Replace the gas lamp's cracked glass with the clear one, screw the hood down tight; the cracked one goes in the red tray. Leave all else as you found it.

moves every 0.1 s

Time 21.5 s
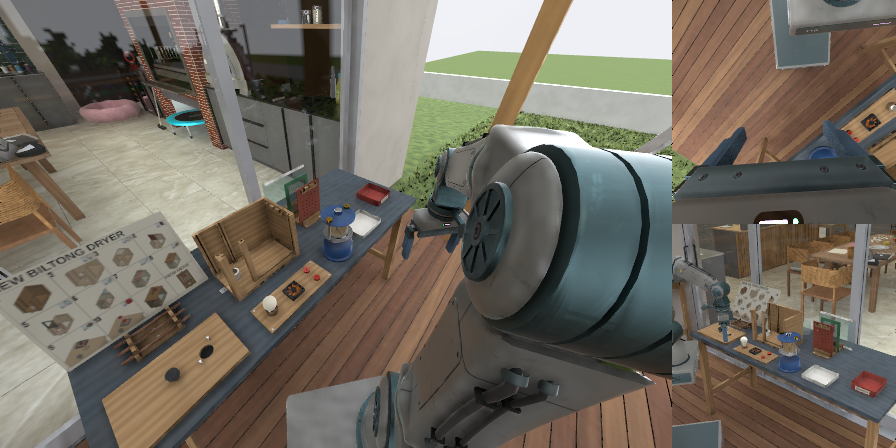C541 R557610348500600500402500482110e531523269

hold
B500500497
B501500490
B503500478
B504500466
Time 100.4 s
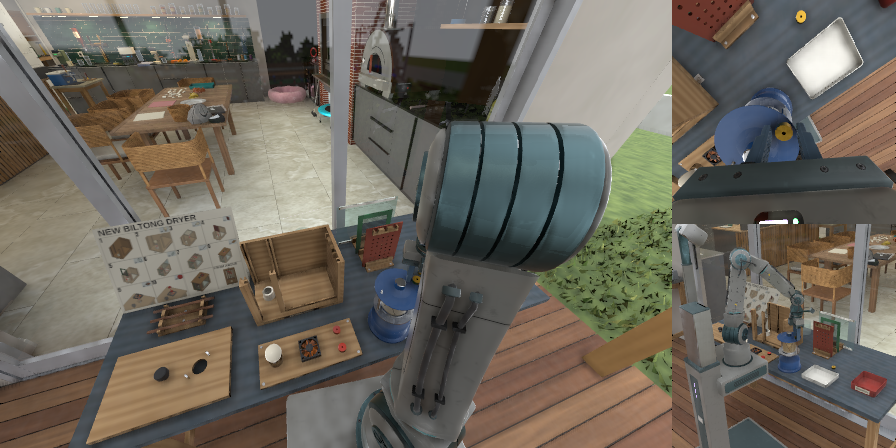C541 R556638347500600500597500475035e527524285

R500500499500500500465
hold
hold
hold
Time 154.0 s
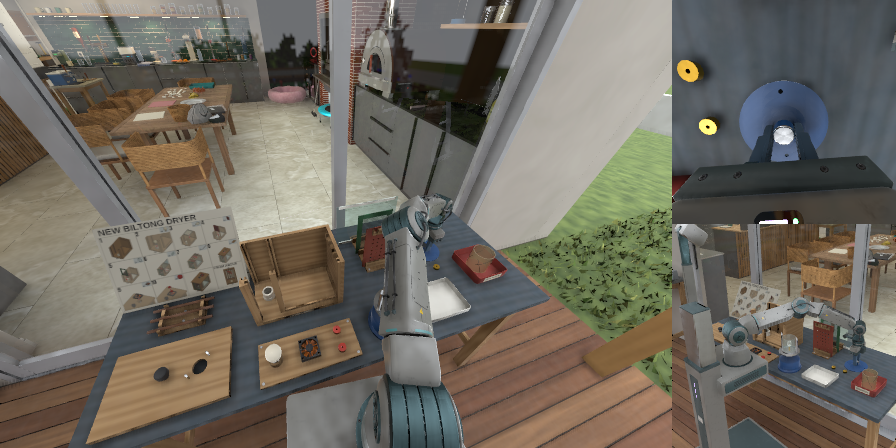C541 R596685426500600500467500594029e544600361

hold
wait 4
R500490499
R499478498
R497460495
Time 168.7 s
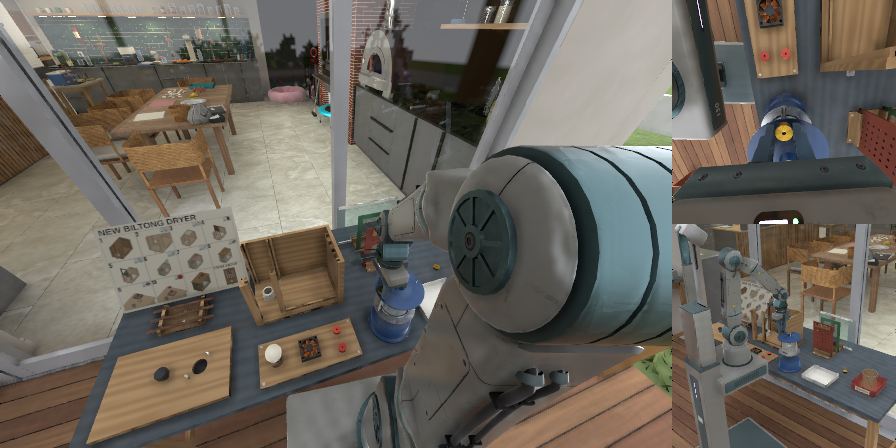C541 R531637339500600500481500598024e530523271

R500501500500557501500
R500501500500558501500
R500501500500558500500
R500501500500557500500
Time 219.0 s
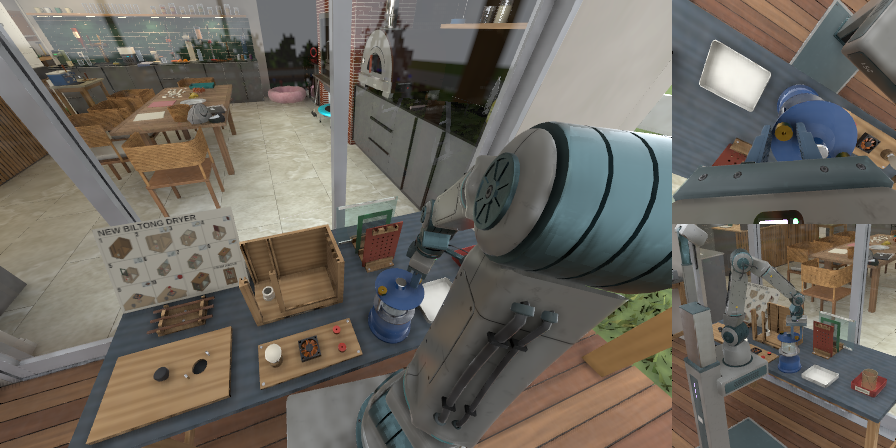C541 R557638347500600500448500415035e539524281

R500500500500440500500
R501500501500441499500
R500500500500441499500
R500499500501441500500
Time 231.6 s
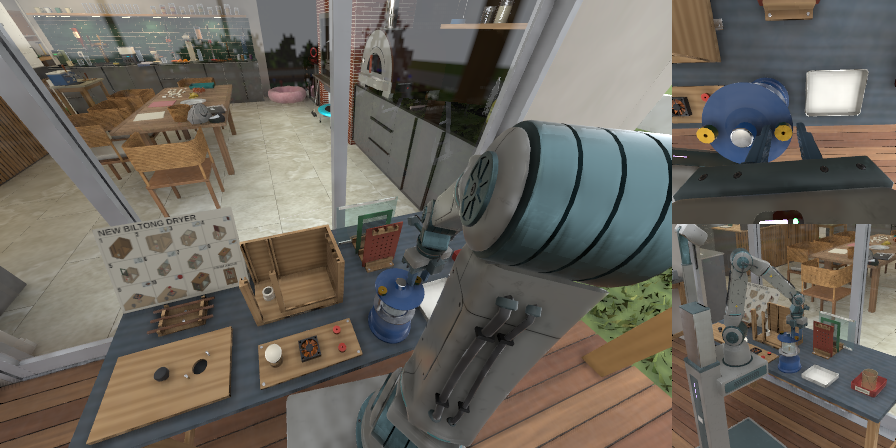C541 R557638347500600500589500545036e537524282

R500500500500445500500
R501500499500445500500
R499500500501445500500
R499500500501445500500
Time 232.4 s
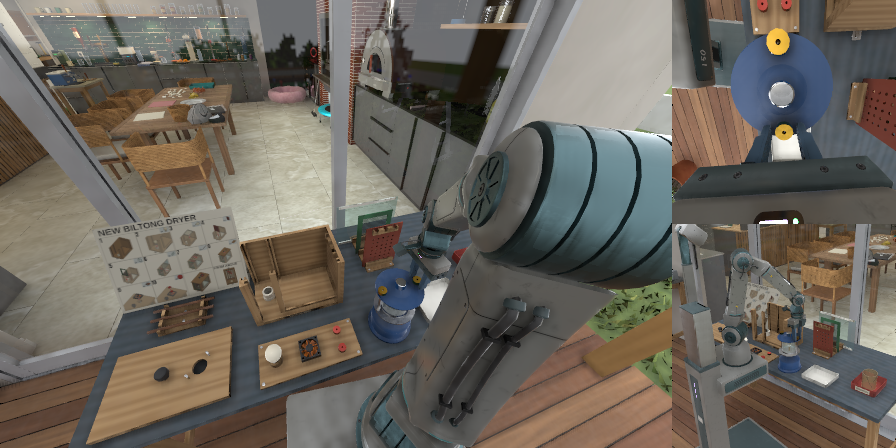C541 R557638347499600500457500590036e538524282

R500500500501444499500
R500500500501444500500
R500500499500445500500
R500500500500445499500
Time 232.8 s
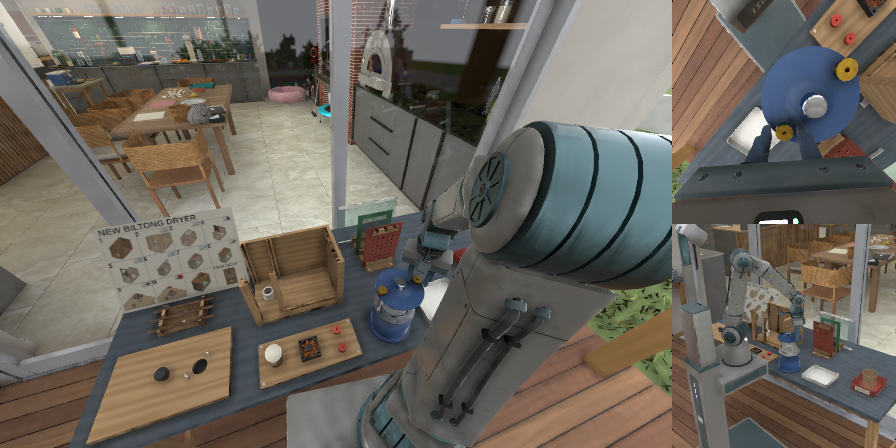C541 R557638347500600500406500533036e538524282

R500500500500445499500
R500500500500445500500
R500500500500445500500e505500499
R500500500501445500500
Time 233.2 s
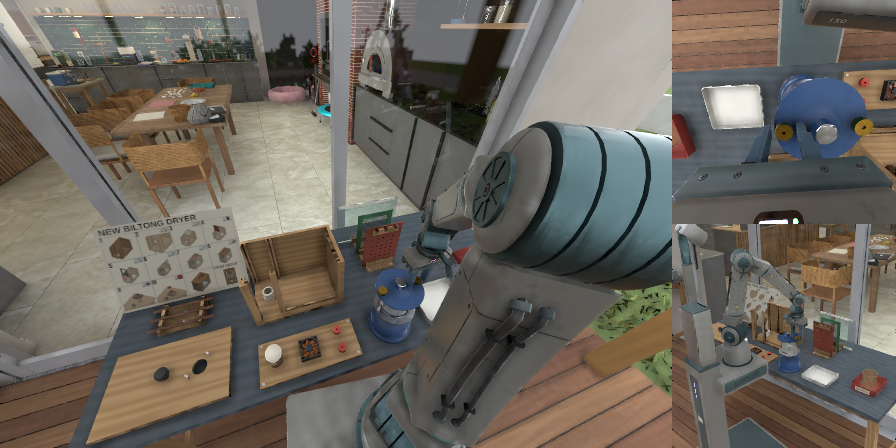C541 R557638347500600500409500457036e539524282

R501500500501445500500
R500500500500448499500
R500500500500466499500
hold
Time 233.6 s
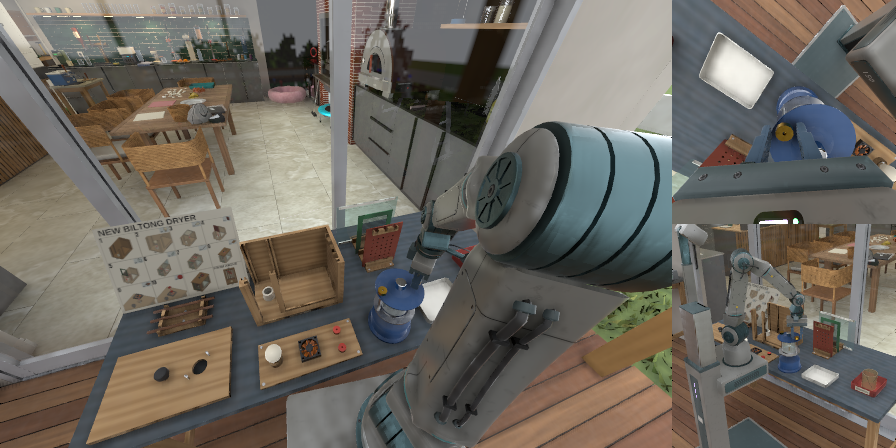C541 R557638347500600500448500414036e539524281

hold
R500500501500500500500
hold
hold
R499500500
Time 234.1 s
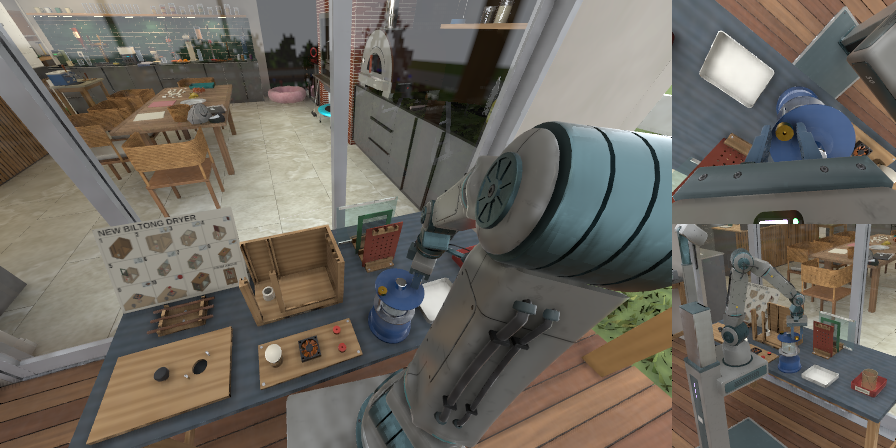C541 R557638347500600500449500414036e539524281

R499500500500500500465
hold
hold
hold
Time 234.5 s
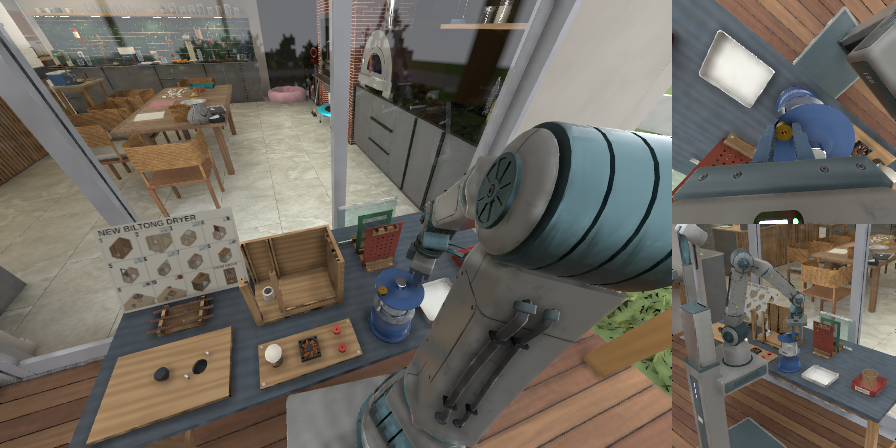C541 R557638347500600500449500414024e539524281

R500500500500512500500
R500500500500534500500
R500500500500551501500
R500500500500557501500
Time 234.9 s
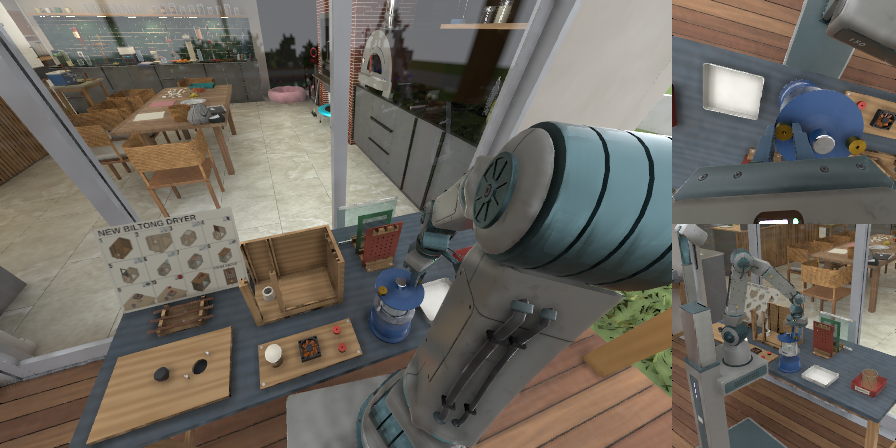C541 R557638347500600500414500449024e539524281

R500500500499557501500
R500500500499557500500
R500500500499558501500
R500500500500558501500
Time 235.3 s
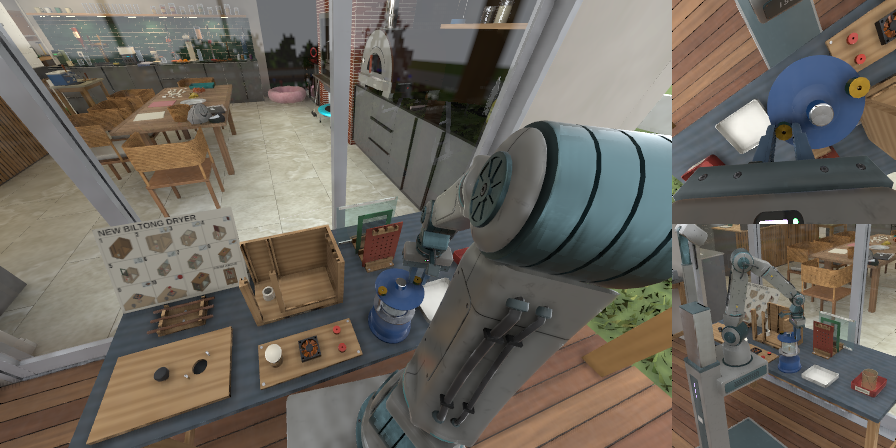C541 R557638347500600500404500528023e538524282

R500500500500558501500
R499500500500558501500
R499500500500558501500
R499500500500557501500
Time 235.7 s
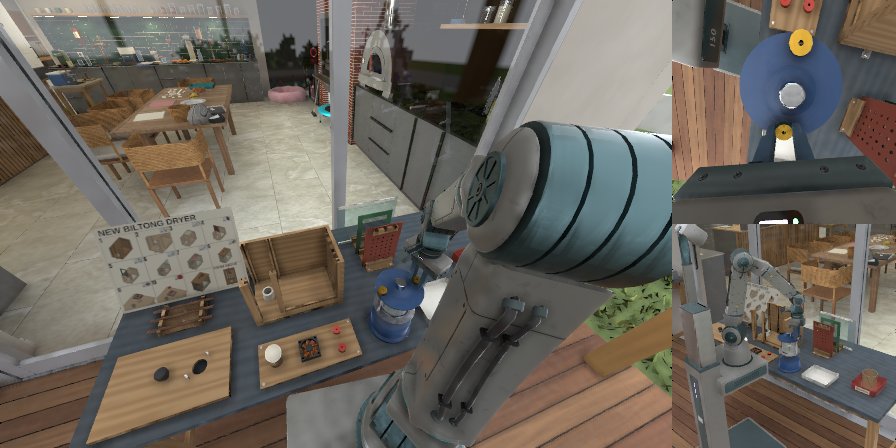C541 R557638347500600500454500589023e537524282

R499500500500554501500
R499500500500549501500
R499500500500545501500
R499500500500543501500
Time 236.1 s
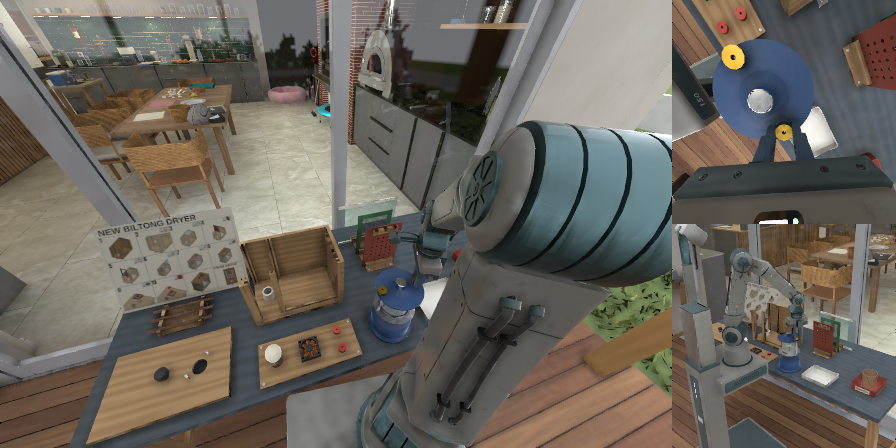C541 R557638347500600500520500598023e537524282

R499501501500534501500
R499501501500518501500
hold
hold
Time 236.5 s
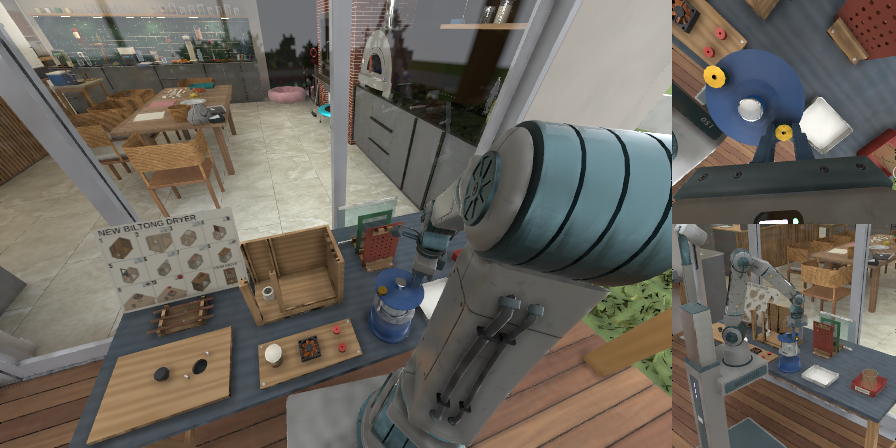C541 R557638347500600500541500591023e537524282

R499501501500512501500
R499501501500522501500
R499501501500518500500
R499501501500508500500
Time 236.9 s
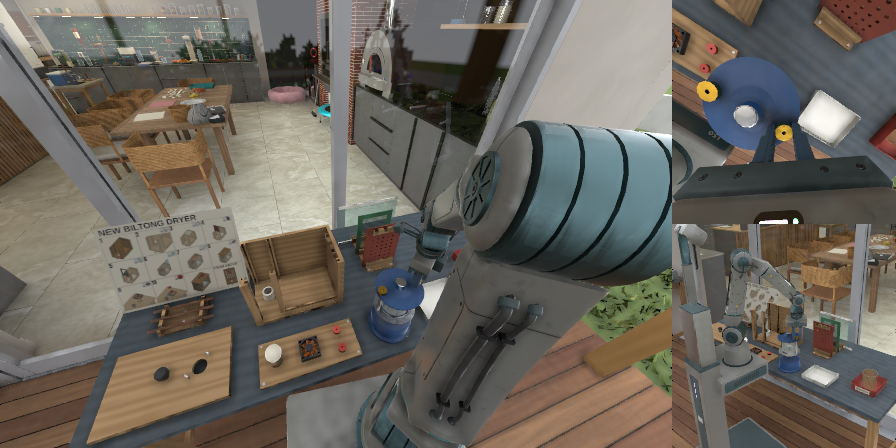C541 R557638347500600500558500581023e537524282

hold
hold
R500501501500516501500
R500501501500530501500
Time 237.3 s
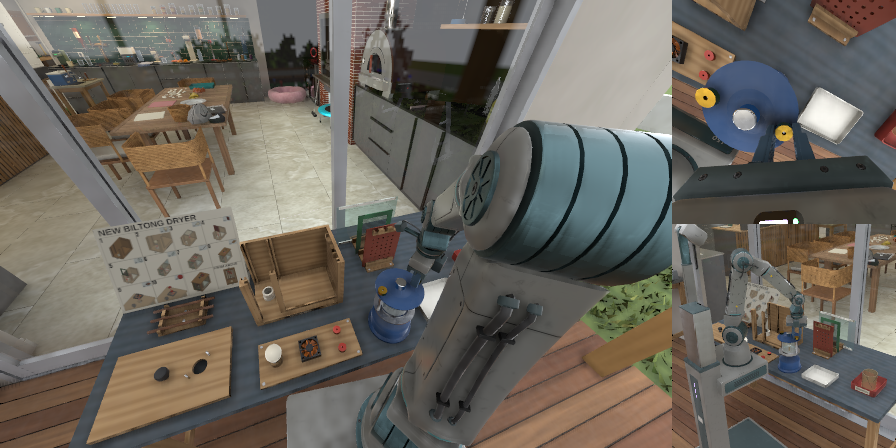C541 R557638347499600500569501573024e537524283

R500500500500531500500
R500500500500523500500
R500500500500513500500
hold
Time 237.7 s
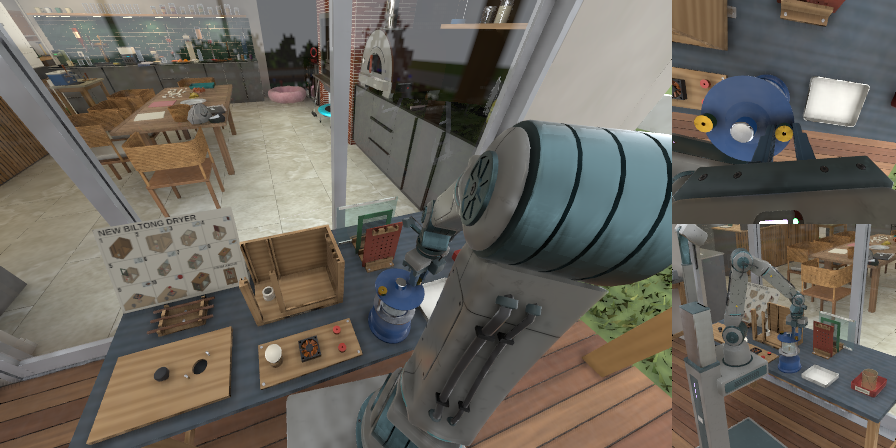C541 R557638347499600500586500551024e537524282

hold
hold
R500500500500500500514
hold
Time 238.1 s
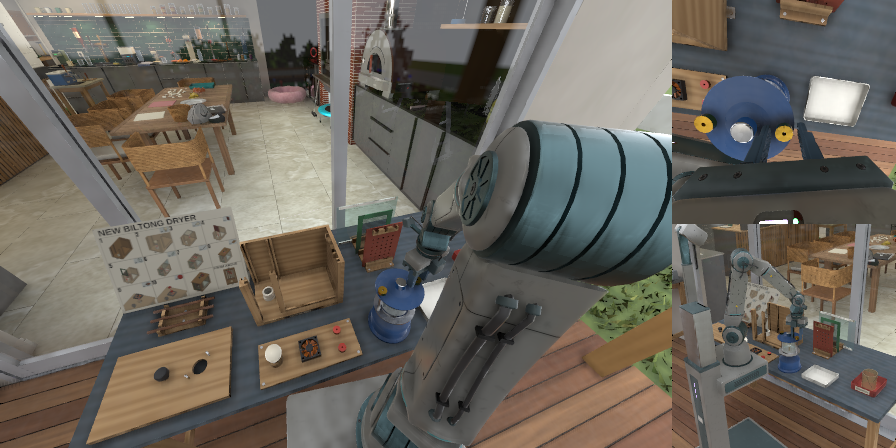C541 R557638347499600500586500551038e537524282

hold
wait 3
R500489500
R500477499500500500538
R499462496
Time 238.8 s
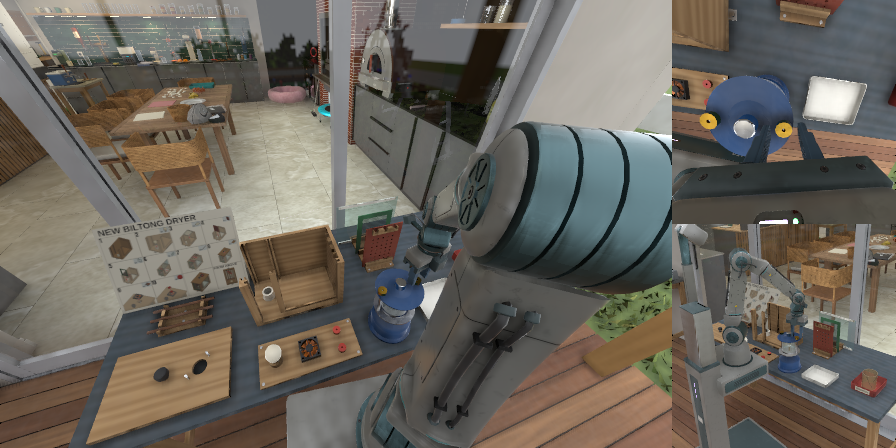C541 R557634347499600500586500551043e535523280

R498455493500500500540
R497459492500500500537
R497471492
R499486495
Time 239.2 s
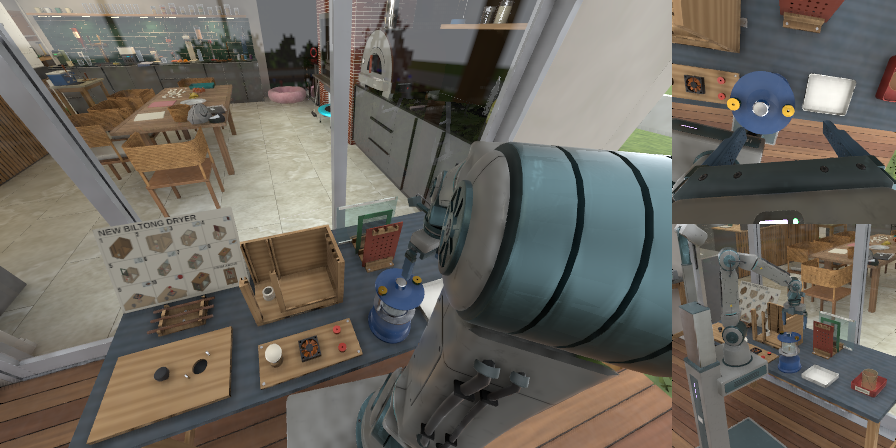C541 R556618344500600501586500551110e527523270

hold
R500500500
hold
hold
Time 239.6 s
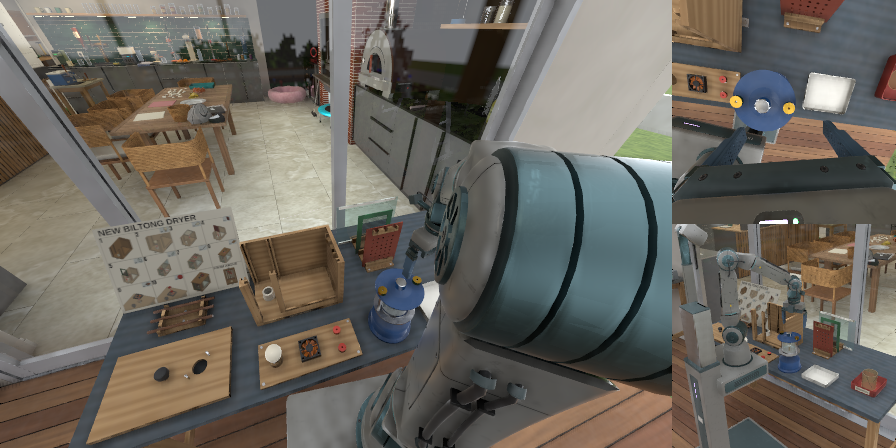C541 R555617344499600500586500551110e526523269

hold
hold
hold
hold
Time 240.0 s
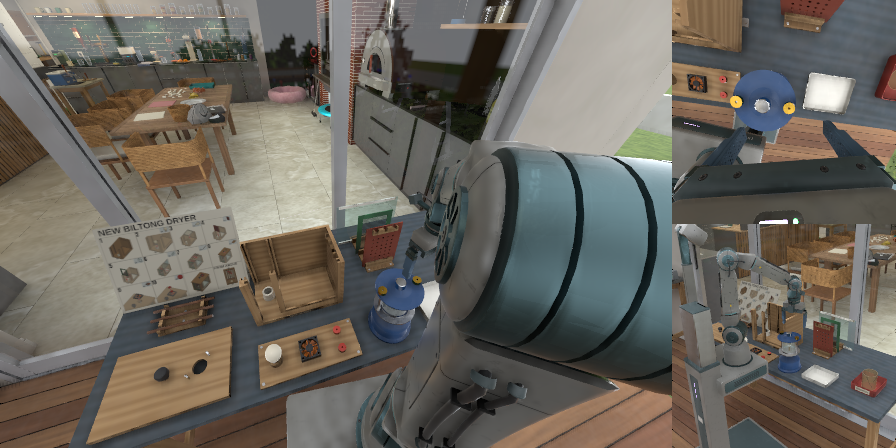C541 R555617344499600500586500551110e526523269

hold
hold
hold
hold
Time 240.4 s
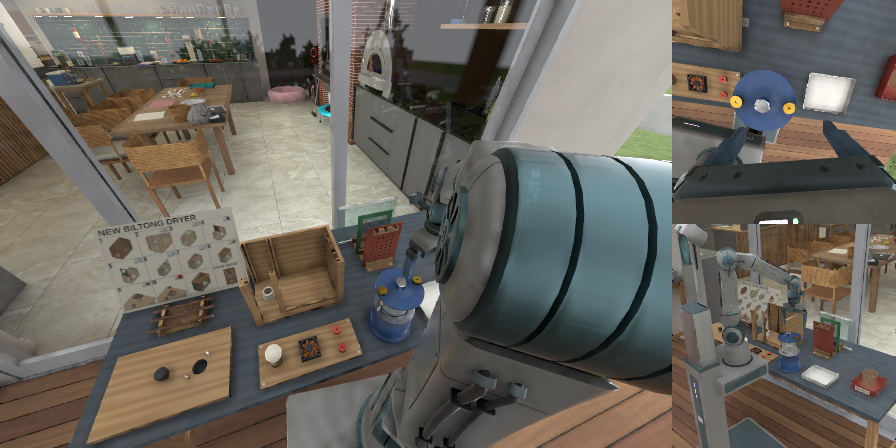C541 R555617344499600500586500551110e526523269

done
